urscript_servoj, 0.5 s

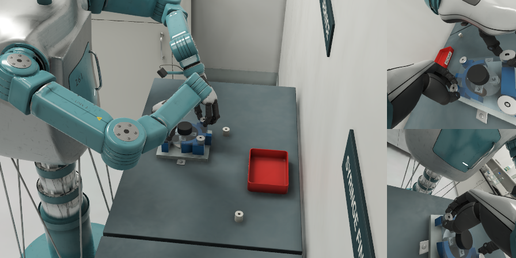R joints 76 24 -81 93 108 -83 -79, 368 -42 73, 0 1 -100, -80 60 0, 17, tips 16 31 124, 24 63 126, 6 62 126. L joints 74 34 -83 110 49 -62 40, 471 46 71, 0 0 -100, -76 65 0, 16, tips 14 -31 124, 24 -62 125, 6 -62 125. Torso joints 344. Base. Camera 600 -1296 1062, -9 79 -61, 99 12 0
servoj([1.3201, 0.4253, -1.4120, 1.6181, 1.8890, -1.4461, -1.3717]) # right
rq_move(211) # right
set_thumb([0.016, 0.031, 0.124]) # right
set_index([0.024, 0.063, 0.126]) # right
set_middle([0.006, 0.062, 0.126]) # right
servoj([1.2914, 0.5970, -1.4448, 1.9285, 0.8518, -1.0742, 0.6926]) # left
rq_move(211) # left
set_thumb([0.014, -0.031, 0.124]) # left
set_index([0.024, -0.062, 0.125]) # left
set_middle([0.006, -0.062, 0.125]) # left
set_torso([0.344])
set_base([0.000, 0.000, 0.0000])

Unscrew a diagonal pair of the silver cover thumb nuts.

servoj([1.3702, 0.2983, -1.4675, 1.4814, 1.9289, -1.6352, -1.6724]) # right
rq_move(249) # right
set_thumb([0.016, 0.046, 0.119]) # right
set_index([0.023, 0.055, 0.123]) # right
set_middle([0.006, 0.054, 0.122]) # right
servoj([1.2378, 0.5192, -1.4094, 1.9764, 0.6355, -1.3455, 1.0983]) # left
rq_move(251) # left
set_thumb([0.019, -0.048, 0.119]) # left
set_index([0.022, -0.053, 0.122]) # left
set_middle([0.006, -0.055, 0.122]) # left
set_base([0.000, 0.000, -0.0002])
